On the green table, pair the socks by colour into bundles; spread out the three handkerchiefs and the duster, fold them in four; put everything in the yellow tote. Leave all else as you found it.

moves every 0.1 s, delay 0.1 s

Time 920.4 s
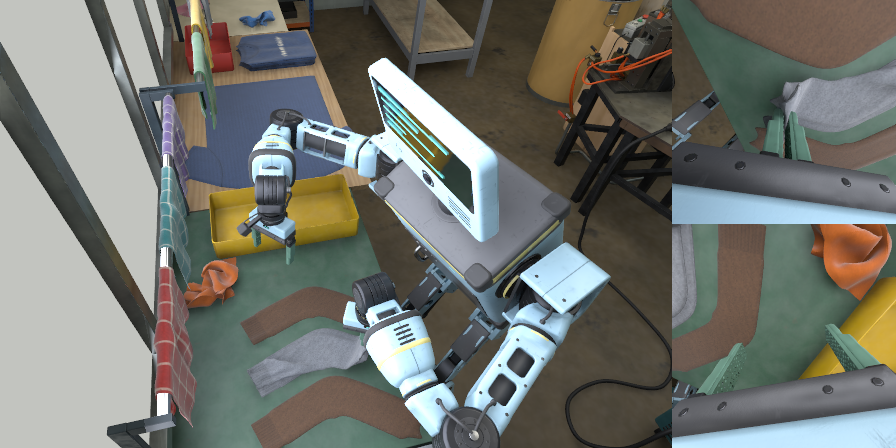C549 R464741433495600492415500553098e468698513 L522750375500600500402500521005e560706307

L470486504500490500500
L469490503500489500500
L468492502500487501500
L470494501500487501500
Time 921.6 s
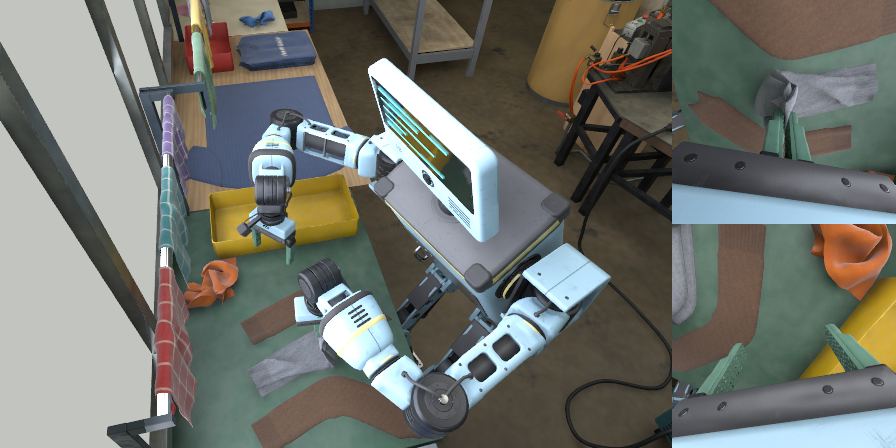C549 R464741433495600492415500553098e468699513 L496743377501600500401501487005e547700320

hold
L499501500
L496502499500498500500
L491504498500497500500
L485507497500495500500
L481510496500493500500
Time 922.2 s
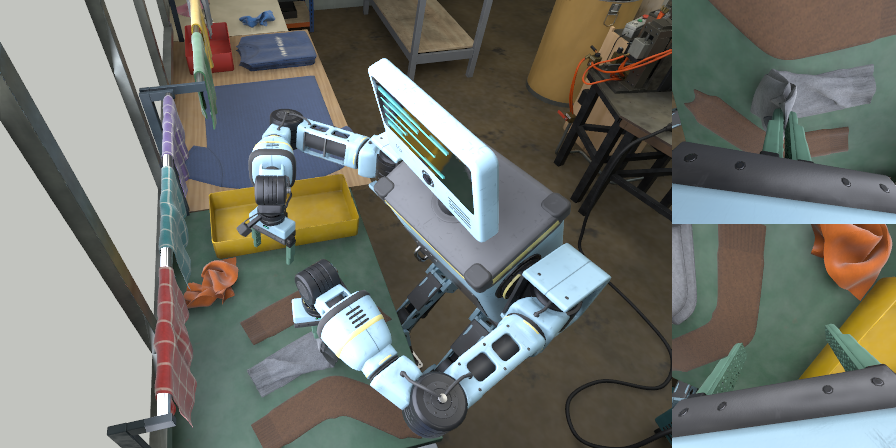C549 R464741433495600492415500553098e468699513 L495744376501600500401501485005e547701320

L479512494500491500500
L477513493500490501500
L476514493500490501500
L476514493500491501500
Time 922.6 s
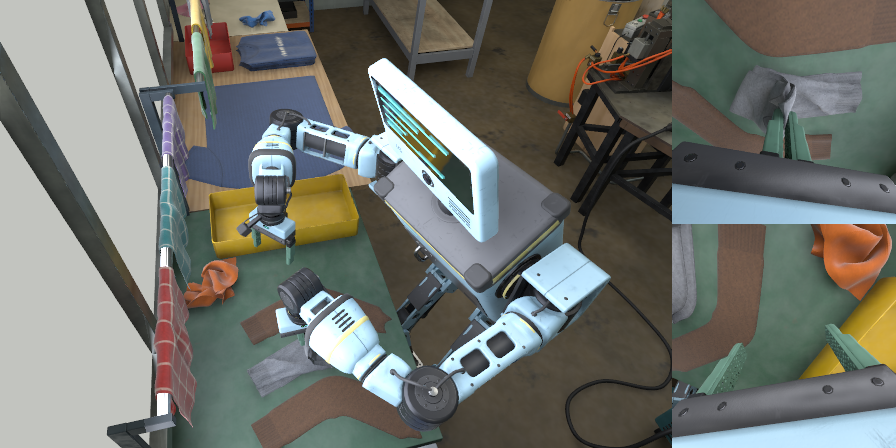C549 R464741433495600492415500553098e468699513 L486749374501600500404501473004e544702324

L477514492499491501500
L478515492500491500500
L478516491500492500500
L477516490500492501500
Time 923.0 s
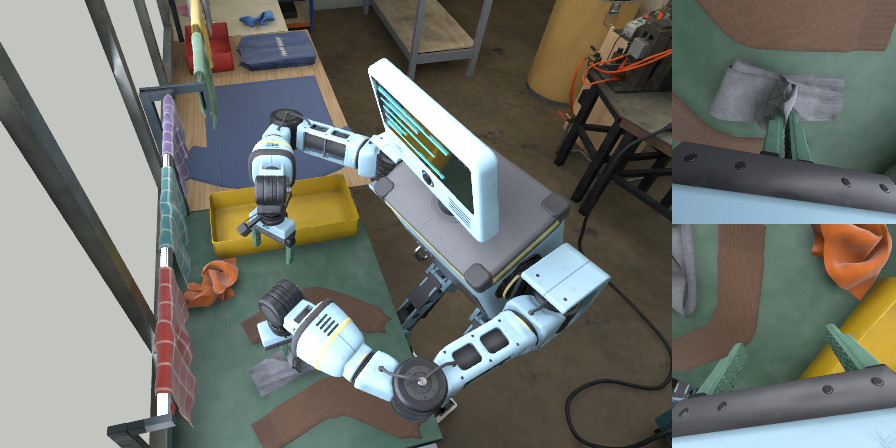C549 R464741433495600492415500553098e468699513 L476755370501600500408501460004e541705329

L478516489500492501500
L480516489500493500500
L484517491500494500500
L487517492499495501500
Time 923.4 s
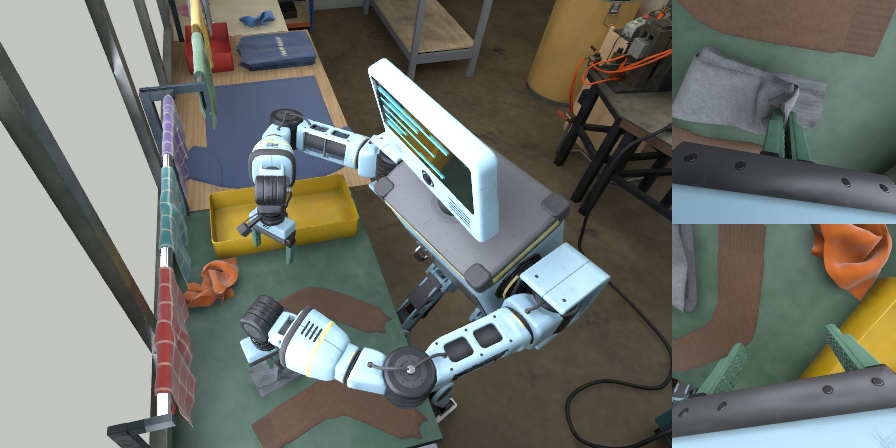C549 R464741433495600492415500553098e468699513 L466762366501600501413501450004e538707336

L491514494
L495510497
L498506499
hold
